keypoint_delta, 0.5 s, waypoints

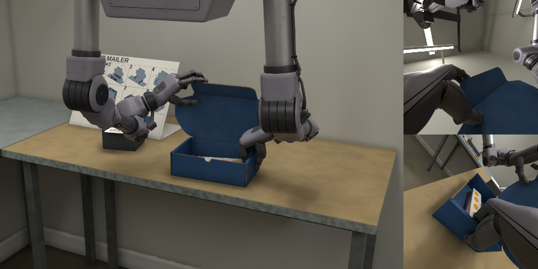R 158 577 1430, 4 98 21, -94 -3 35, 4, tips 14 33 124, 21 52 125, 5 52 124, -12 43 56, -28 39 52. L -7 379 1546, 89 18 43, -31 91 27, 66, tips 16 -9 125, 25 -92 125, 5 -88 126, -11 -40 66, -27 -38 59. Base. Camera 1415, 0 32 95, 100 -1 0

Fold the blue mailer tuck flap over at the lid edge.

R500504499496500500504500497t504525490i499486494m500492497r500500500l500501499 L497545490507466508495492498t499489499i500509500m500507499r500499498l500500498 B500500500
